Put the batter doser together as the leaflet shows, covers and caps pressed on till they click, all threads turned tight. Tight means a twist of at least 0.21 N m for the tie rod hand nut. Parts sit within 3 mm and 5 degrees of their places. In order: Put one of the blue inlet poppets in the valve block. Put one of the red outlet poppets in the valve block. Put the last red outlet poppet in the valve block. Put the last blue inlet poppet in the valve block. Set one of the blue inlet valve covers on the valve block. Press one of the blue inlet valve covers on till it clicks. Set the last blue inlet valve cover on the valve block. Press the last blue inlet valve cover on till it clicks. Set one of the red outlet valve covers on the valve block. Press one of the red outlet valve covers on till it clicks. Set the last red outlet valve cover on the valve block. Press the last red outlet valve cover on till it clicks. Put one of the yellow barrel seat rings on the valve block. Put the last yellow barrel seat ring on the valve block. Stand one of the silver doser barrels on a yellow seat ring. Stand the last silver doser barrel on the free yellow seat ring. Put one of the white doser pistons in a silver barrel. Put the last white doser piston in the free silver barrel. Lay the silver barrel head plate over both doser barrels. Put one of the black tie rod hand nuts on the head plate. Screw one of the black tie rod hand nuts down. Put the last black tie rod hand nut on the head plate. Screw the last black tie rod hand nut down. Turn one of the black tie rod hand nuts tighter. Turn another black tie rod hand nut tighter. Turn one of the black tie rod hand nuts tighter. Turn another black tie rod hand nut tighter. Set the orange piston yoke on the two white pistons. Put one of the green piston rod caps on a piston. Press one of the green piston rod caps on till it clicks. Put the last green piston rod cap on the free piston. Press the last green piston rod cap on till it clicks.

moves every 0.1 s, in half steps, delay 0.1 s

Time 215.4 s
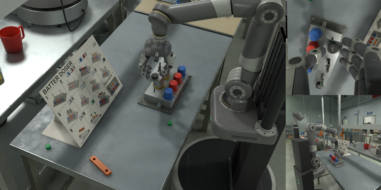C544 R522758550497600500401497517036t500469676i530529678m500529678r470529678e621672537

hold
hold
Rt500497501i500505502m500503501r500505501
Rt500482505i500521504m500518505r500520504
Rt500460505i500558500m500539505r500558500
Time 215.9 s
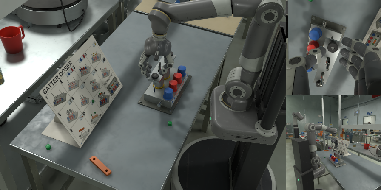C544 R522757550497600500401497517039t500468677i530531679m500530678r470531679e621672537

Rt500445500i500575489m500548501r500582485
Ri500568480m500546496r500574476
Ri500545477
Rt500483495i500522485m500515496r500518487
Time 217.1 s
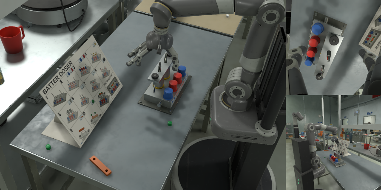C544 R525750556497600500400497509131t500421677i530621660m500575678r470623659e624672537

R540478587501472497500t500506499m500488500
R541484589501470497500t500507499m500487500
R541496589501470497500t500507500m500487501
R542512587501470497500t500508500m500488500
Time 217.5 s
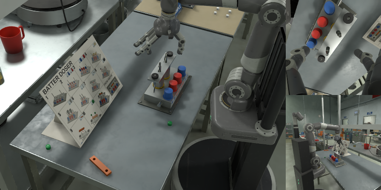C544 R535745578498600499401498484106t500430676i530621661m500559678r470623659e626672537

R536530574501474497500t500509500m500488500
R526548556501480497500t500509500m500488500
R514552535503486497500t500509500m500488500
R507544515504490498500t500510500m500488500
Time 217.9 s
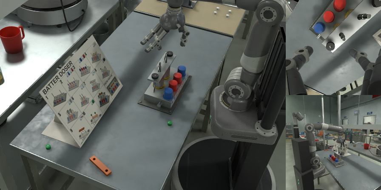C544 R541753590500600499405499469086t500437676i530621661m500547678r470623659e624672539

R502528504t500510500m500488500
R500514500t500510500m500488500
R500506500500500500500t500511500m500495500
R501502497t500512500m500495500
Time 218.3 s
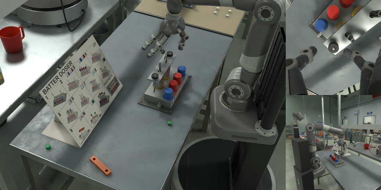C544 R541759592500600500406500465060t500449676i530621661m500532678r470623659e623672539

R499502498t500512500m500497500
R500504500t500512500
R500504500t500512500
R500502500t500502500m500495499
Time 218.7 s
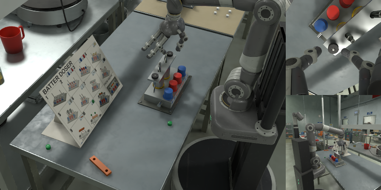C544 R541759591500600500406500465046t500461676i530621661m500530678r470623659e623672539

R500502500t500507498i500501499m500486496r500499501
R500504500t500501500i500504496m500499500r500502498
Rt500509498i500502498m500492498r500500499
R500502500t500503501i500505496m500508502r500502498
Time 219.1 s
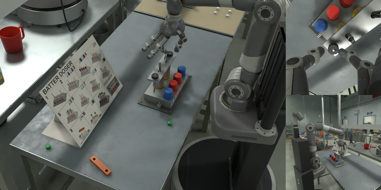C544 R541760591500600500406500466033t500467675i530620662m500523677r470622659e623672539

R500504500r500504496
Rr500503497
R500502500i500504496r500505496
R500502500r500503497
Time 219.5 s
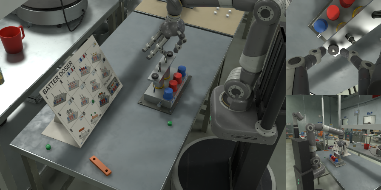C544 R541761591500600500406500466036t500469676i530622659m500528678r470620661e623672540

R500504500i500503497r500503497
R500504500i500504496r500505496
Ri500503497r500503497
R500502500i500503497
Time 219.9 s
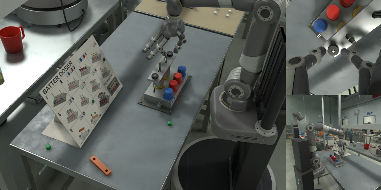C544 R541761591500600500406500466037t500469676i530621660m500529678r470621660e623672540

R500504500r500504496
Ri500503497
R500502500r500505496
R500502500r500505496
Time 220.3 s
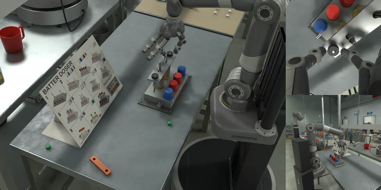C544 R541762591500600500406500466037t500469676i530620661m500529678r470621661e623672540

R500502500i500503497
R500502500
R500502500i500503497
R500502500i500503497
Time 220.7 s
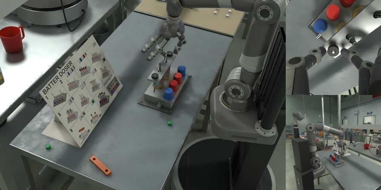C544 R541763591500600500406500466037t500469676i530618662m500529678r470624658e623672540

R500502500i500506494
hold
hold
R500502500
hold
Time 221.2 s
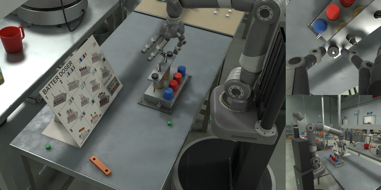C544 R541763591500600500406500465037t500469676i530619662m500529678r470623658e623672540

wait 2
Rt500506500m500496500
hold
Rm500495500
Rt500502500m500495500
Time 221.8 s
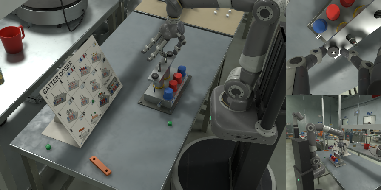C544 R541763591500600500406500466030t500473676i530619662m500526678r470623658e623672540

Rt500504499m500496499r500501499
Rt500511496i500503497m500485495r500498501
Rt500518493i500499501m500475490r500494505
Rt500520492i500495504m500472488r500492507
R500498500t500520492i500494504m500472488r500493505
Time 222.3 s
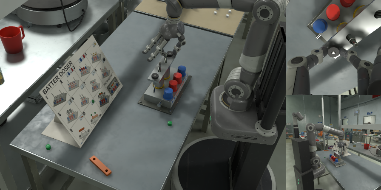C544 R541763591500600500406500465026t500475675i530616664m500524677r470616665e623672540

Ri500494504r500494504
Rt500519493i500494504r500495503
Ri500492505r500493505
R500500500500514500500i500492505r500492505
R500500500500538500500
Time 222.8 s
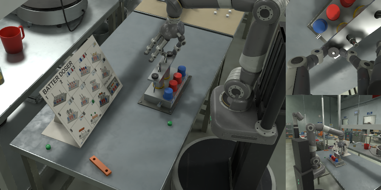C544 R541763591500600500406500467026t500475675i530607671m500524677r470608670e623672540

R500500500500552500500i500495502r500499500
R500500500500556500500r500499500
R500500500500558500500i500497502r500498501
R498500501500558500500i500495502r500495502
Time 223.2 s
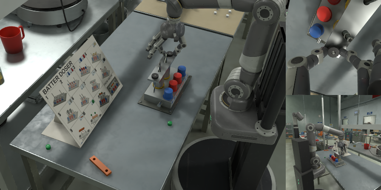C544 R541763591500600500400500506026t500475675i530600674m500524677r470603672e623672539

R498500501500558500500
R500500500500558500500i500498501r500496502
R500498500500558500500i500498501r500495502
R500498500500556500500
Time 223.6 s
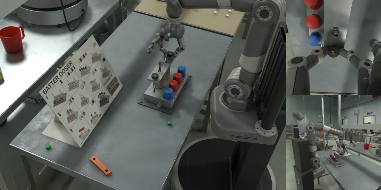C544 R541763591500600500416500554026t500475675i530597676m500524677r470598675e622672539

R500500500500556500500
R501500502500558500500
R501498502500558500500
R498498501500556500500
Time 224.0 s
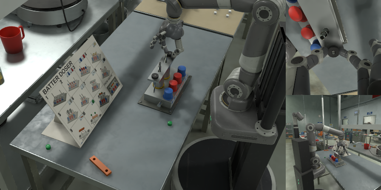C544 R541763591500600500443500582026t500475675i530595676m500524677r470594676e622672538

R500500500500544500500
R501500502500520500500
R501498502500504500500
hold
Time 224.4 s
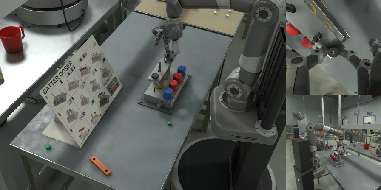C544 R541763591500600500466500594026t500475675i530595676m500524677r470594676e622672538

hold
Rt500510497m500486495
Rt500499500m500499500
Rt500498500m500501500
Rt500497500m500503500
R500500500t500498500m500503500
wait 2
Rt500499500i500504498r500504498
Rt500498500i500516491m500501500r500516492
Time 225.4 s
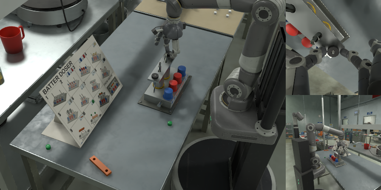C544 R541763592500600500465500594034t500471676i530595676m500527678r470595676e622672538

R500498500i500517491r500520489
R500498500500484500500i500516490m500501500r500519488
R500500500500456500500i500515489r500514489
R500500500500438500500i500511491r500511491
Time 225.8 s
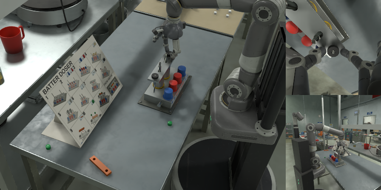C544 R541763592500600500451500587036t500469676i530614665m500528678r470616664e622672539

R500500500500434500500i500510492r500508493
R500500500500434500500r500505496
R500500500500434500500
R500500500500432500500i500501499
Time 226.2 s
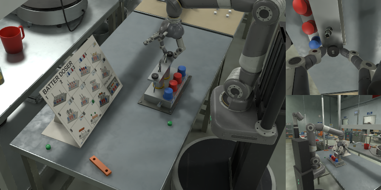C544 R541763592500600500414500551036t500469676i530624657m500528678r470624657e622672539

R502500499500432500500
R502500499500434500500
R500500500500434500500
R500500500500434500500t500505500m500496500
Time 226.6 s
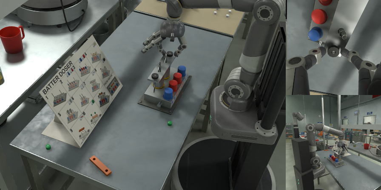C544 R541763591500600500400500501036t500469676i530624657m500528678r470624657e623672540

R500500500500434500500
R500498500500450500500t500505500m500496500
R500500500500476500500t500505500m500496500
Rt500504499i500499501m500494499r500499501
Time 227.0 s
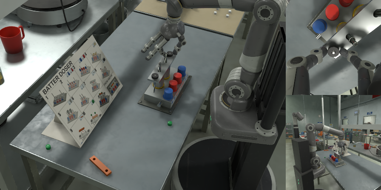C544 R542763591499600500406499465029t500473676i530625657m500525678r470624657e623672540

Rt500511496i500494505m500483494r500495504
R498500501499514498500t500517493i500493506m500473489r500493506
R498502501499536498500t500518493i500492506m500472488r500492506
R500500500500552500500t500519493i500492506m500471488r500492506
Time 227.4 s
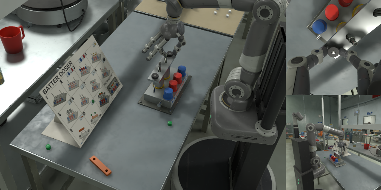C544 R541763591500600500403500478026t500475676i530618662m500523677r470618662e622672540

R500500500501556502500i500492506m500472489r500492506
R500500500500556500500i500492505r500492505
R500500500500554500500i500492505r500492505
R498500501500554500500i500492505r500492505
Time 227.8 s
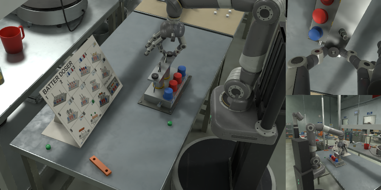C544 R541763591500600500402500521025t500475676i530609669m500523677r470609668e623672540

R500500500500556500500i500492505r500492505
R500500500500556500500i500492505r500492504
R500500500500554500500i500492504r500491504
R500500500500554500500r500492504
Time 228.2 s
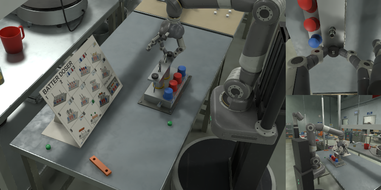C544 R541763591500600500420500560025t500475676i530600674m500523677r470599674e622672539

R500500500500556500500
R500500500500556500500i500497501
R500500500500554500500
R500500500500542500500
